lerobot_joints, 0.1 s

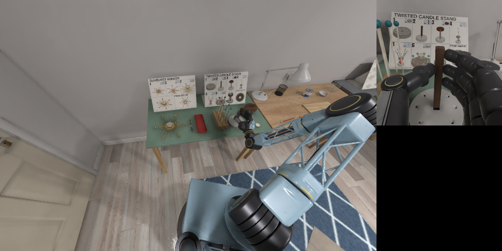R joints 44 65 27 124 -42 -78 68, 774 -79 923, 97 24 1, 24 -97 1, 11, tips 0 -18 175, 30 16 178, 0 16 178, -30 16 178. Torso joints 522. Base. Camera 13 217 1671, 60 11 -79, 18 -98 0
{"j1.pos": 43.6, "j2.pos": 65.0, "j3.pos": 26.7, "j4.pos": 123.8, "j5.pos": -41.8, "j6.pos": -78.3, "j7.pos": 67.9, "grip.pos": 7, "thumb_x.pos": 0.0, "thumb_y.pos": -18.3, "thumb_z.pos": 175.1, "index_x.pos": 30.3, "index_y.pos": 16.1, "index_z.pos": 177.8, "middle_x.pos": 0.0, "middle_y.pos": 15.9, "middle_z.pos": 177.5, "ring_x.pos": -30.3, "ring_y.pos": 15.7, "ring_z.pos": 177.7, "t1.pos": 522.2, "forward.pos": 0.0, "left.pos": 0.0, "turn_left.pos": 0.0}

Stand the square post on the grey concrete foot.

{"j1.pos": 43.6, "j2.pos": 65.2, "j3.pos": 26.5, "j4.pos": 123.7, "j5.pos": -42.0, "j6.pos": -78.5, "j7.pos": 67.8, "grip.pos": 0, "thumb_x.pos": 0.0, "thumb_y.pos": -6.3, "thumb_z.pos": 170.8, "index_x.pos": 30.3, "index_y.pos": 8.2, "index_z.pos": 174.9, "middle_x.pos": 0.0, "middle_y.pos": 9.6, "middle_z.pos": 175.5, "ring_x.pos": -30.3, "ring_y.pos": 9.4, "ring_z.pos": 175.4, "t1.pos": 522.2, "forward.pos": 0.0, "left.pos": 0.0, "turn_left.pos": 0.0}
